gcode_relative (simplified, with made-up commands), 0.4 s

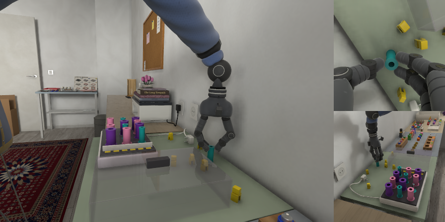R 915 -229 65, 0 1 -100, -86 51 0, 18, tips 0 -20 174, 15 21 176, -15 20 177. Base. Camera 556 -750 301, 32 93 -18, 95 -32 4

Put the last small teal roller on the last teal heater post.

G91 G1 X-0.1 Y-0.4 Z-2.8 A0.0 B0.0 C0.0 S26.3
M100 (thumb) 0.0 -0.9 1.0
M100 (index) 0.0 1.0 0.3
M100 (middle) 0.0 1.7 0.3
